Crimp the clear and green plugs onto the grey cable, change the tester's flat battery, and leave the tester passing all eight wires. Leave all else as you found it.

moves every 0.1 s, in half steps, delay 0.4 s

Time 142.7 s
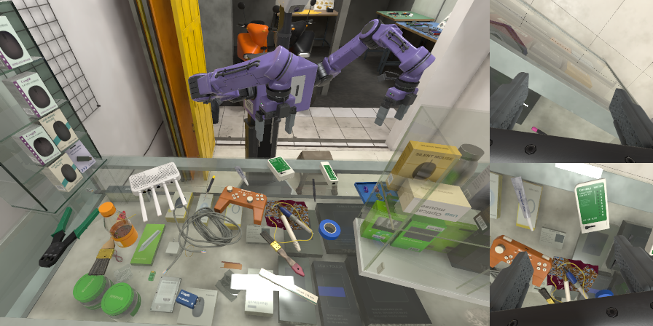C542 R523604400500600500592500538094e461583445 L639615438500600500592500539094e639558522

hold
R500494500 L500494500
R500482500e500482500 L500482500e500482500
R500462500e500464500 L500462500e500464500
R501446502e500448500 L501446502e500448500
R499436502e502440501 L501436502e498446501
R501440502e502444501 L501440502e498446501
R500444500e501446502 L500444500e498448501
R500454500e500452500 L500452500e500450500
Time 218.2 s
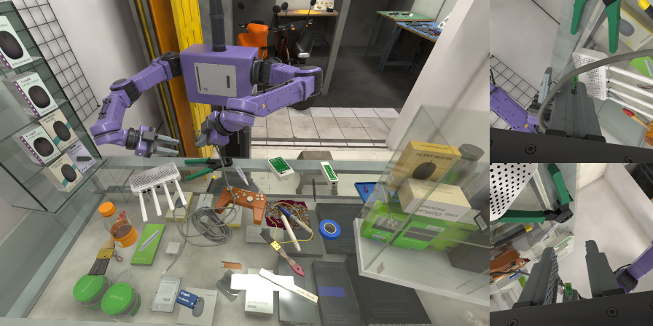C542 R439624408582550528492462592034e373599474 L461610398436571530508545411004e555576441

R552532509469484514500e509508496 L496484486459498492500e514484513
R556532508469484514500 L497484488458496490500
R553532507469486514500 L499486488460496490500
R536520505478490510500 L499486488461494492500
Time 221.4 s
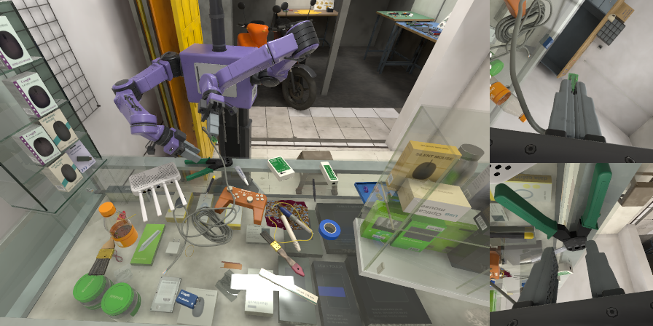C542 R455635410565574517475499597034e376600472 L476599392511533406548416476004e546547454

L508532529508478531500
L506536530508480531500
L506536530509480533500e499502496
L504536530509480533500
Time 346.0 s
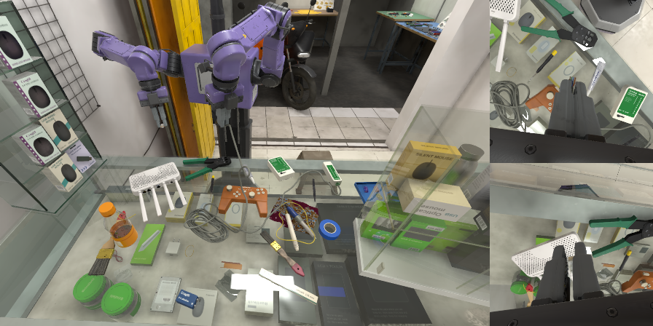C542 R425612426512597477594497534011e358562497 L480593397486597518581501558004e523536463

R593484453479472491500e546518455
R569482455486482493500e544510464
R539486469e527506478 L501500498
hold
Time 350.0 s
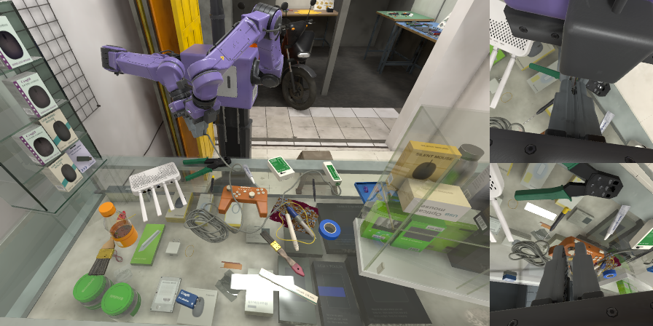C542 R459612410534587463574500568011e373569479 L462606407478595522573501569004e517536465

R500500500
hold
hold
hold
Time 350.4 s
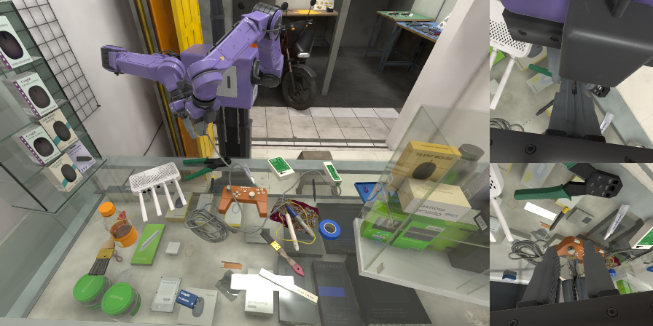C542 R460612410534587463574500568034e373569479 L462606407478595523573500569004e517536465

R492490510
R482480519 L500500500
R476472525
R470472529500498500500
R453476533503488503500
R434486538507474504500e449520534 L501502502498500499500
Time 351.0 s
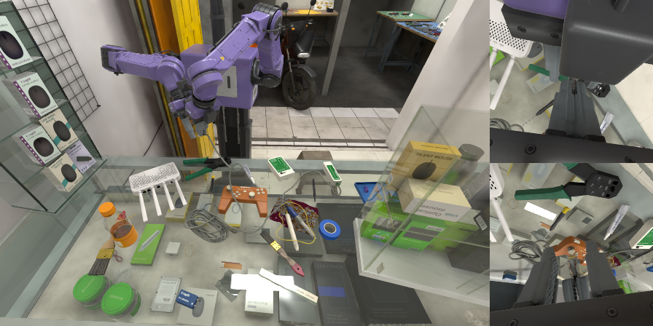C542 R459611411534587463574500568034e372568480 L462607407478595523573500569004e517536465

R434502538514454505500e454538522 L507510504482506494500
R449522534517438502500e470552504 L513518511464512489500
R479542522515428496500e492558484 L521526517452518484500
R506556513510424491500e510562468 L529532523447520479500
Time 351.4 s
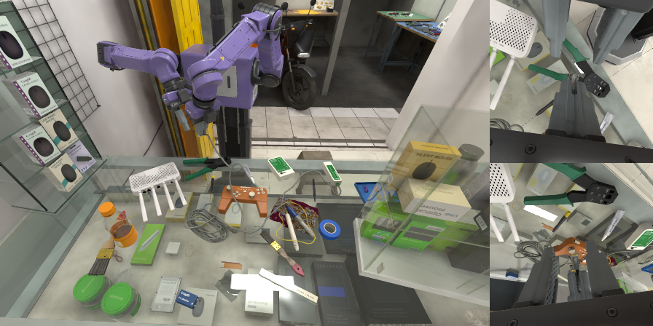C542 R451606417535587467569500572034e365567486 L462607407478595522573501569004e517536465

R534572503506426484500e524574458 L536540526448522476500
R552582494501428479500e537582453 L538546527450522476500e477472593
R563586488495436474500e544586453 L539550529454520475500e497480567
R568582484491444473500e549582458 L537550530456518474500e528484534
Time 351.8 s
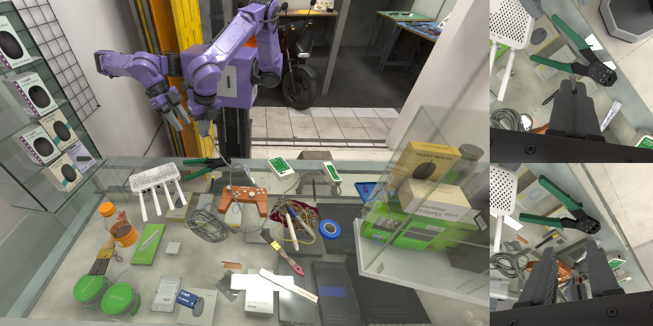C542 R444611422544589488540493591034e361574486 L465610409486599503578509562004e515531473

R574580483488454472500e555580465 L535552530456518472500e534490510
R580578481487460473500e562578467 L532556529455518470500e515496502
R576572482489472480500 L529560525454518469500e472504510
R564560483 L525564522454518467500e427514521
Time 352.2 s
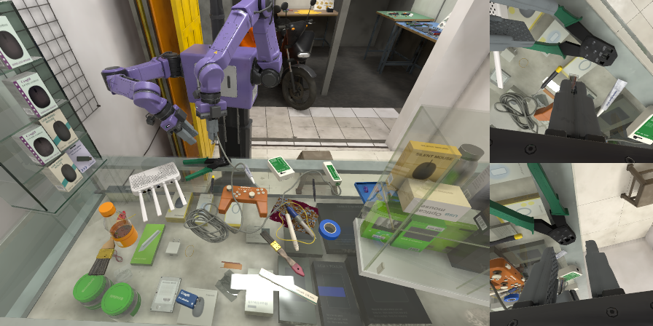C542 R453625421556582510496490599034e367588478 L471619414500596474587513547004e512525489

R541544489497496497500 L517566518464514472500e417522514
R519534495498500499500 L510566514476510481500e430526492
R505526497 L506548507e459520480
R501524498 L504526501e483510484
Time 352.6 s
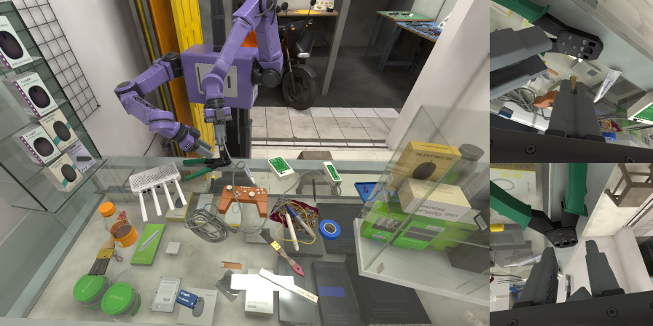C542 R467639417564575520472499596034e377602472 L478629419513584448593507535004e514524491

R501518498 L502508499
hold
R501510502
hold
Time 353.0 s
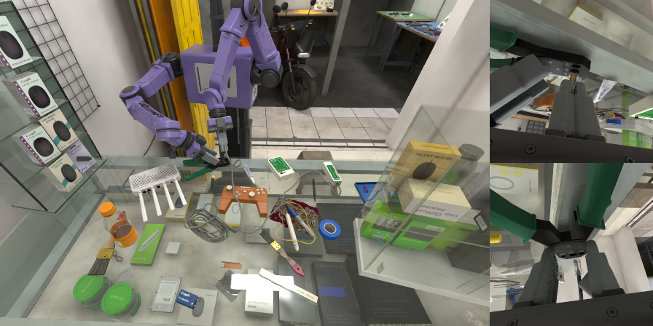C542 R471645416565574519471500596034e382606471 L479640422518574436596501529004e501528491

hold
hold
hold
L501500498
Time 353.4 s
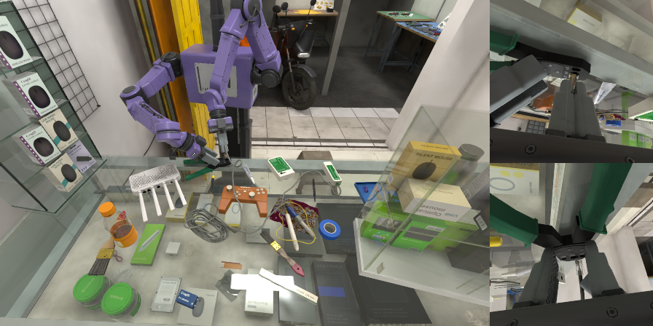C542 R471645416565574519471501596034e382607471 L480640422518574436596501529004e501529490

L501500496
hold
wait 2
L503500495509500510500e542492472
L504500493518498522500e585488447
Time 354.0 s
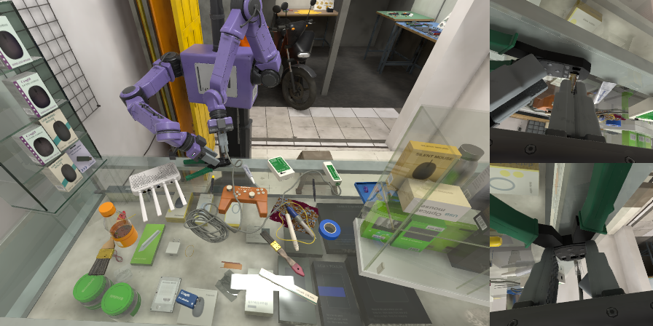C542 R471645416565574519472501596034e382607471 L480640421518575436596502529004e501529490

L508500490524498529500
L510502489524498529500e603496444
L506500492516498521500e571500465
L501502496
L499504498
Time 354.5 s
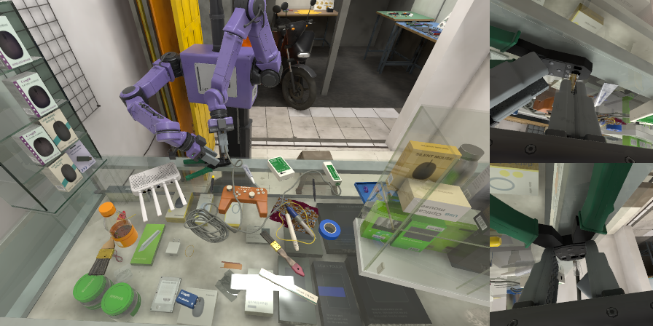C542 R471645417565573519472501596034e382607471 L480640421514578439596505529004e507528486

L498508499
L501508498
L505506497
L507504496
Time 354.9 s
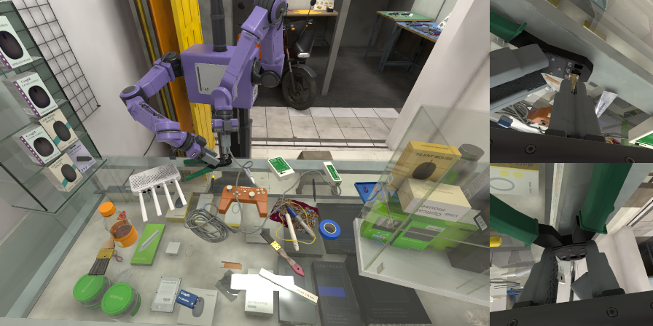C542 R471645416565574519471500596034e382607471 L481640420503586448594515531004e521527479

L507504494
L505504495502500499500
hold
hold
